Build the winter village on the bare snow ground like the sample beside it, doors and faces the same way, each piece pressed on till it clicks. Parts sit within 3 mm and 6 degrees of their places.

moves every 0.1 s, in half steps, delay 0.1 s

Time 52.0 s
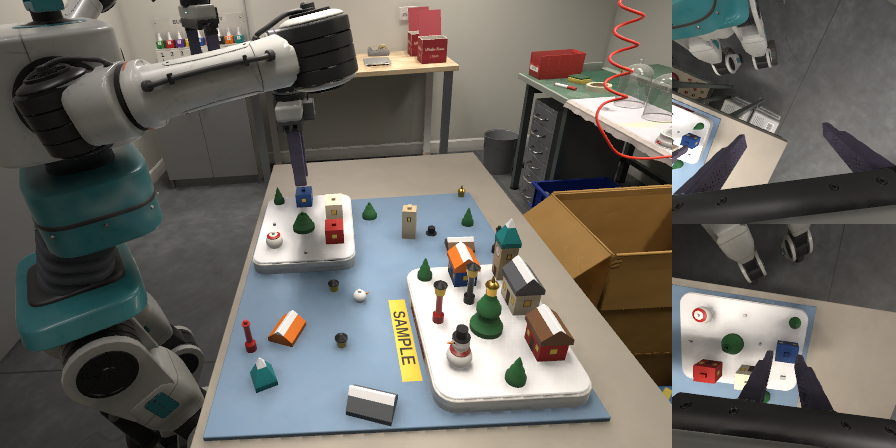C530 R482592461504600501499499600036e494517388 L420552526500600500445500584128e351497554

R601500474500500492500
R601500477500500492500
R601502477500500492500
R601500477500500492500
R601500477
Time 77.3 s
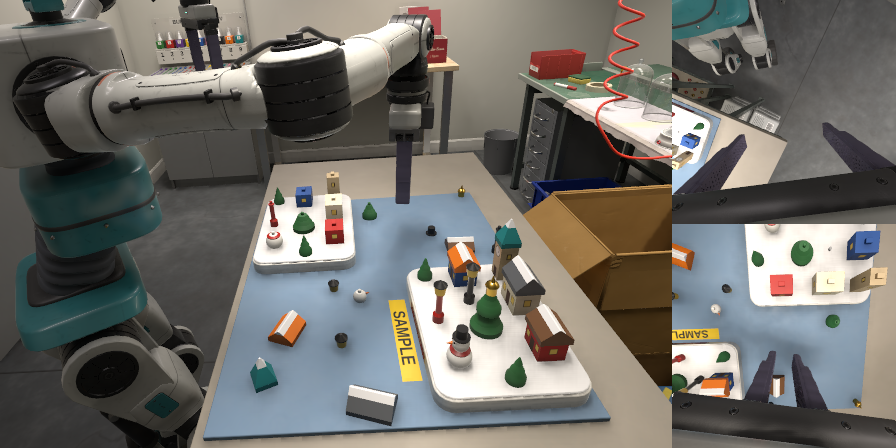C530 R531587425502600500517500599028e492521361 L420552526500600500445500584128e351497554

R611508475497500480500
R608512478495500482500
R603516478497500483500
R587522480498500484500
R569526485498500487500
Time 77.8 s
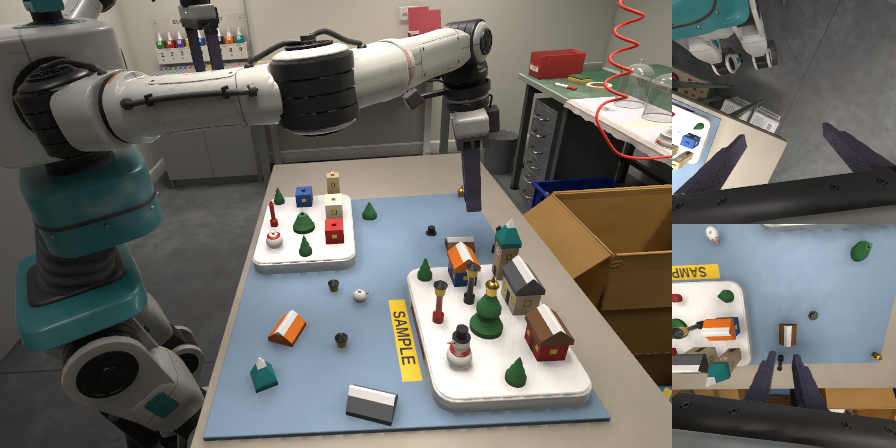C530 R558590418515599497517500599028e493523368 L420552526500600500445500584128e351497554

R542526493498498490500
R520524499498498493500
R508514500500500494500
hold
hold
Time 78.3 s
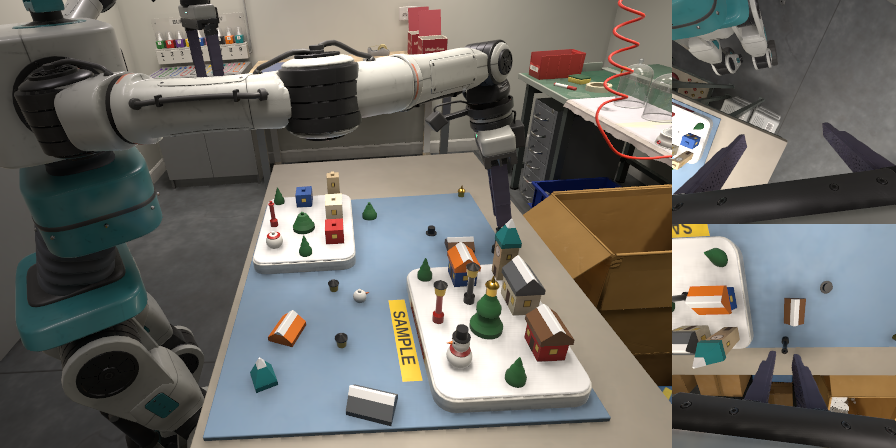C530 R568595416522597496517500599028e494526372 L420552526500600500445500584128e351497554

hold
R500520503
R500542503
R500558500
R500562500
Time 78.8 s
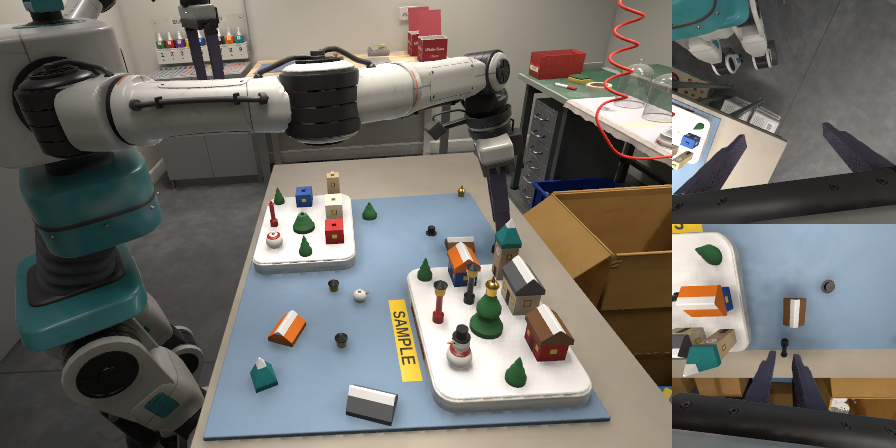C530 R568602416523597496517500599028e494529373 L420552526500600500445500584128e351497554

R500550500
R500534500
R500516500
hold
R500500500
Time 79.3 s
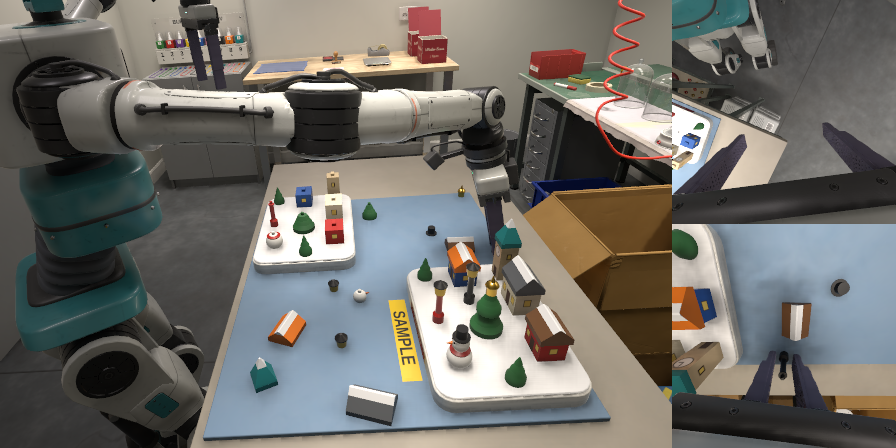C530 R568611416523597496517500599028e494533374 L420552526500600500445500584128e351497554

R500500500500500500472
hold
hold
hold
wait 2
R499486501
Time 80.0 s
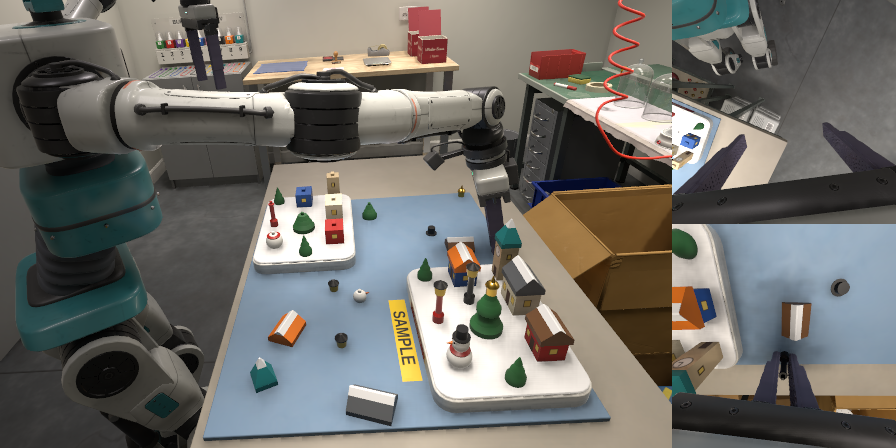C530 R568611416523597496517500599015e494533374 L420552526500600500445500584128e351497554

R496462502
R483438506
R464420512
R440422523e492454465
R419438528500500503500
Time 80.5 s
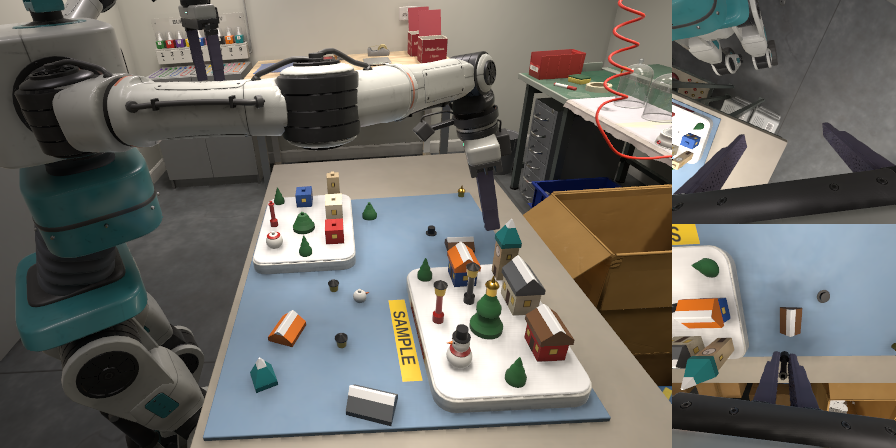C530 R563597418523597496517500599015e494527369 L420552526500600500445500584128e351497554

R406456533
R401470536
R398482539
R396490537
R395496539
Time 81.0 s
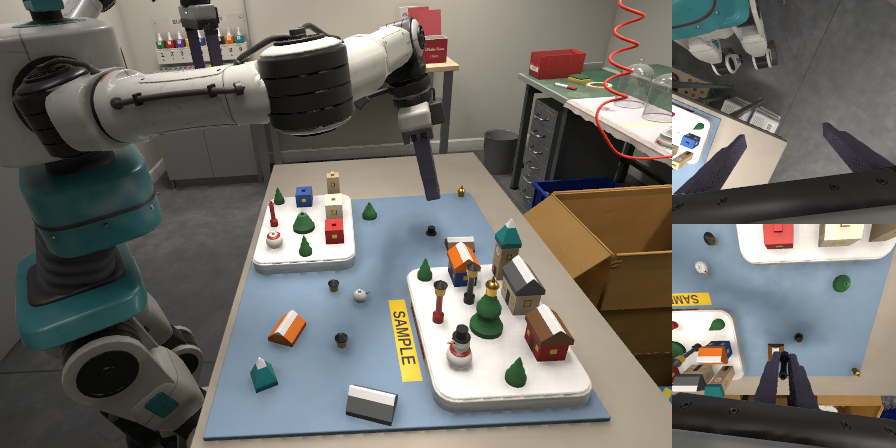C530 R534587429523597496517500599015e491520361 L420552526500600500445500584128e351497554

R395500539
R394502540
R394504540
R395506539e507490537
R398510539e507488545
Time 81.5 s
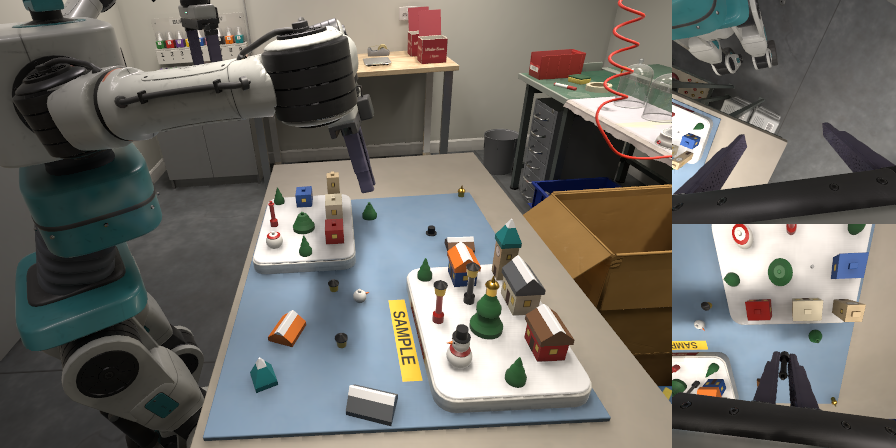C530 R508587439523597496517500599015e492519365 L420552526500600500445500584128e351497554

R398516539
R399526537
R409536533
R429546526
R454546517
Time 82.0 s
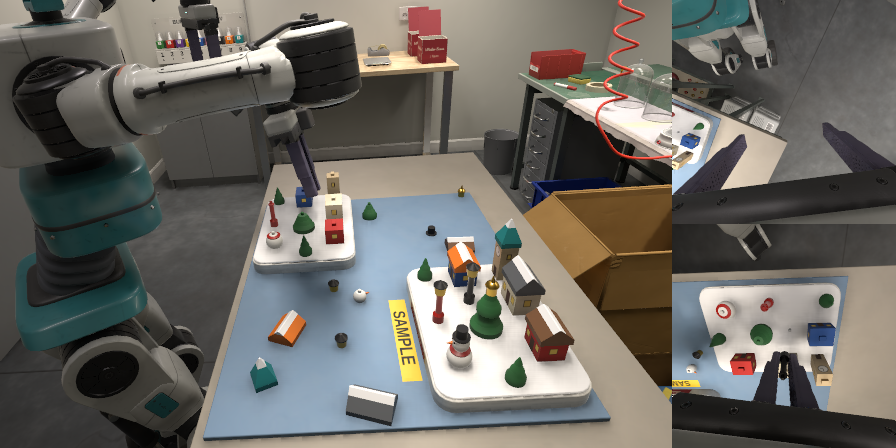C530 R480595449523597496517500599015e495520383 L420552526500600500445500584128e351497554

R476536508
R492524503
R499512501
hold
hold
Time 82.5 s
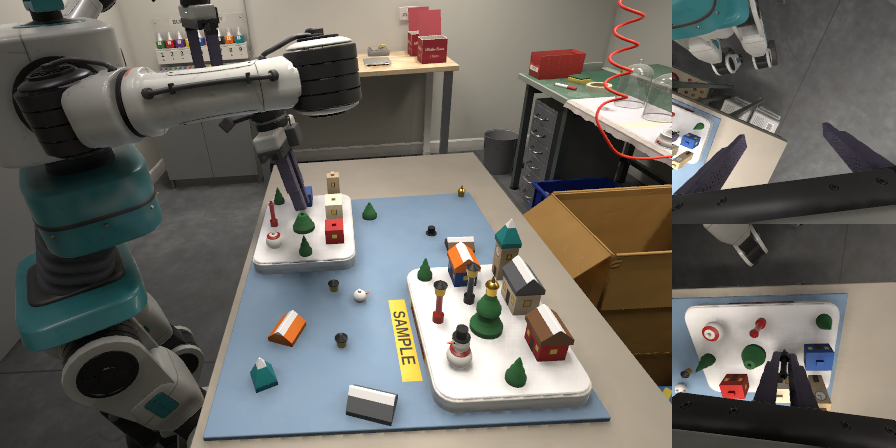C530 R476601450522597496517500599015e495523386 L420552526500600500445500584128e351497554

R500506500
R500510500
R500512500
R500512500
R500512500
R500512500
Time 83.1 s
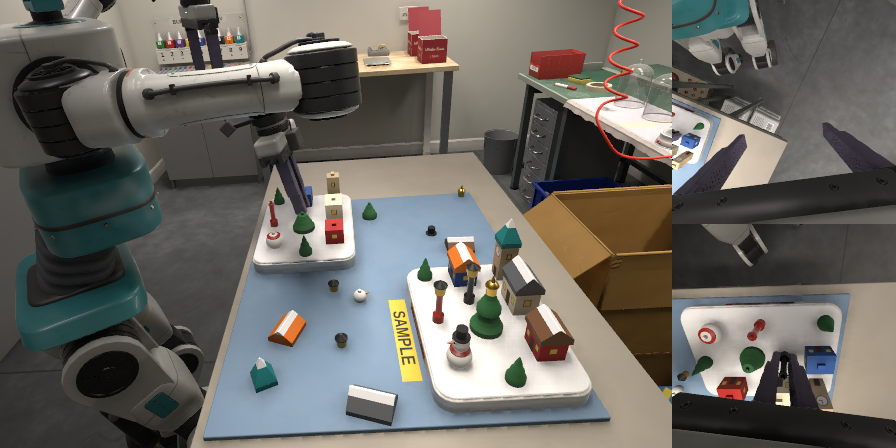C530 R476604450522597496517500599015e495525386 L420552526500600500445500584128e351497554

R500512500
R500514500
R500518500
R500522500
hold
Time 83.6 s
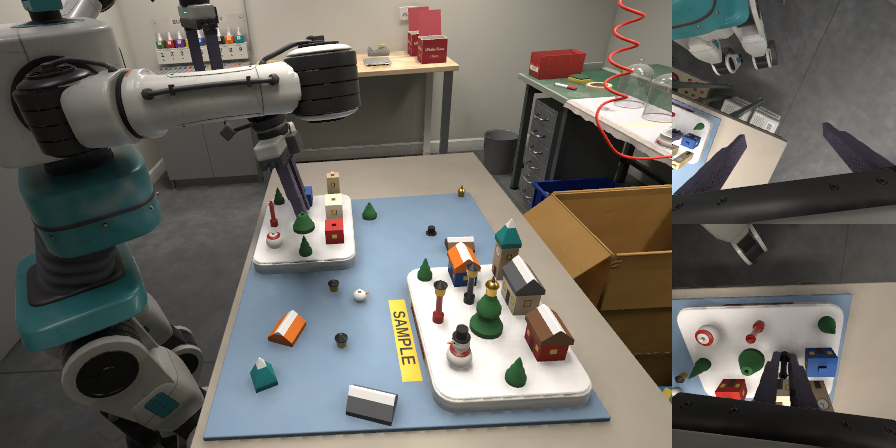C530 R476605450523597496517500599015e495526387 L419552526500600500445500584128e351497554

hold
R500510500
R500502500500500503510
R500500500500500500509
R500500500500500500500
hold
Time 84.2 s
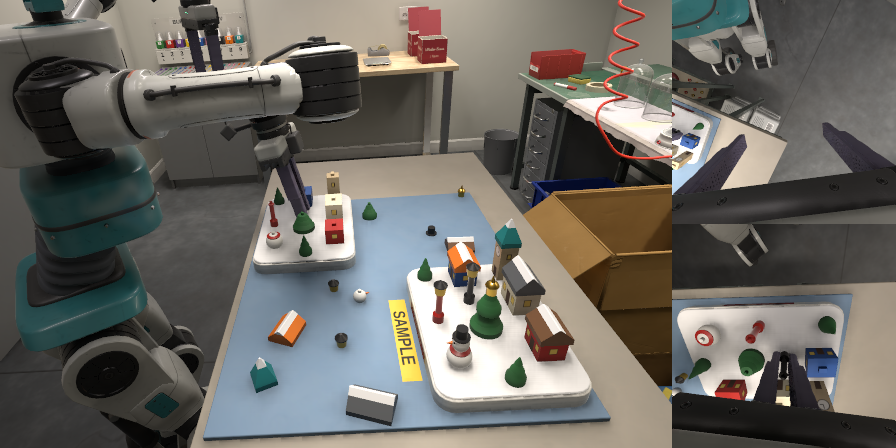C530 R476605450522597496517500599015e495526387 L420552526500600500445500584128e351497554

hold
hold
R500496500
R500478500
R500454500
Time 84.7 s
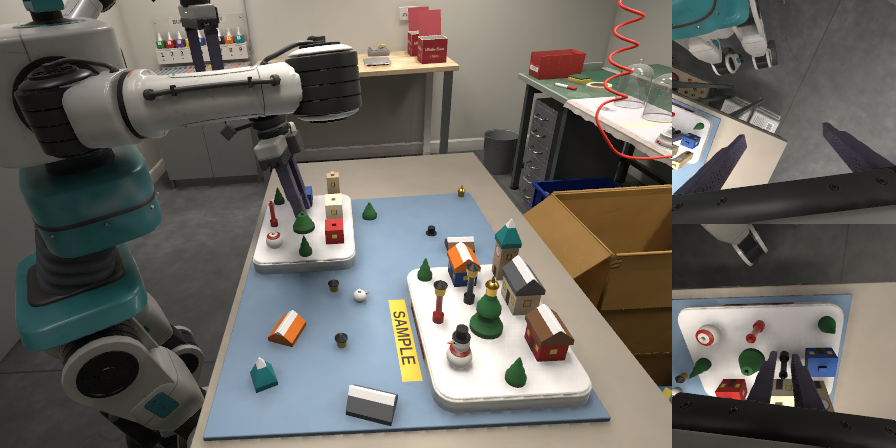C530 R476603450522597496517500599024e495525386 L420552526500600500445500584128e351497554

R500428497
R502414489e495452482
R513438454500502503500e495466441
R522470419500504506528
R525490400500504506500
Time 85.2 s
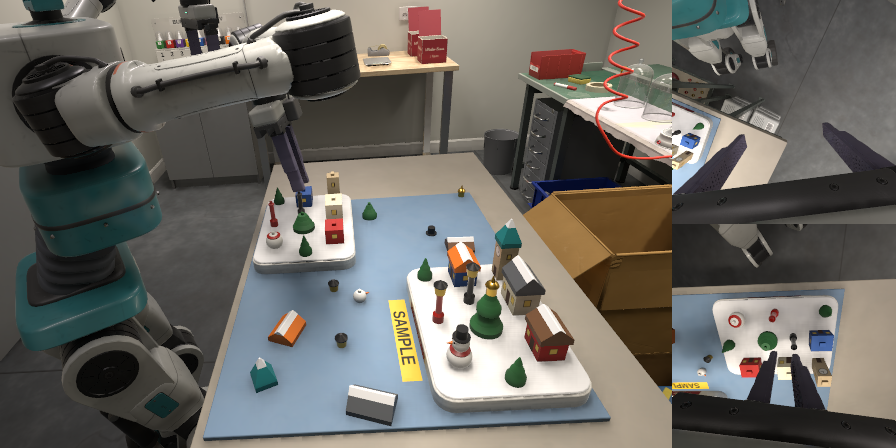C530 R478587443521598496518500598024e494517380 L419552527500600500445500584128e351497554

R524496399500504506500
R524498402500504506500
R524498402500504506500
R525498400499504504500
R525500400499504504500
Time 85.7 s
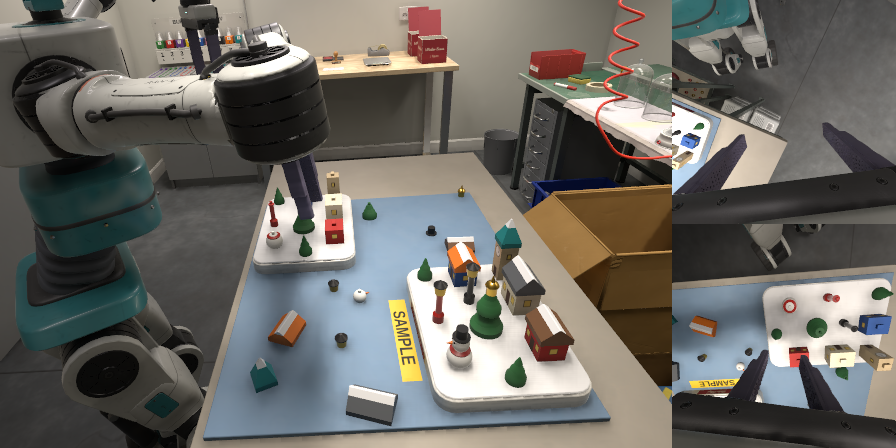C530 R486586413515599497522499598052e482522340 L420552526500600500445500584128e351497554

R525500400500504506500
R525500400500504506500
R525500400499504504500
R525502400499504504500
R524502402500504506500e419526452
